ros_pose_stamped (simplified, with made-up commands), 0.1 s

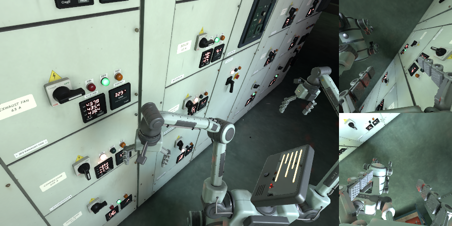R 466 -214 1165, 0 0 -100, 0 -100 0, 116. L 101 521 1170, 3 4 -100, -1 100 4, 116. Camera -320 511 1805, 74 -8 -67, -1 -99 12
right_pose: {position: {x: 0.4664, y: -0.2145, z: 1.1653}, orientation: {x: 1.000, y: 0.000, z: 0.000, w: 0.000}}
right_gripper: {position: 0.1160}
left_pose: {position: {x: 0.1009, y: 0.5215, z: 1.1704}, orientation: {x: -0.006, y: 1.000, z: 0.022, w: 0.016}}
left_gripper: {position: 0.1160}

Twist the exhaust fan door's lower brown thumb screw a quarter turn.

right_pose: {position: {x: 0.4669, y: -0.2150, z: 1.1650}, orientation: {x: 1.000, y: 0.000, z: 0.000, w: 0.000}}
left_pose: {position: {x: 0.1433, y: 0.5217, z: 1.1854}, orientation: {x: -0.016, y: 0.995, z: 0.076, w: 0.057}}
left_gripper: {position: 0.0760}
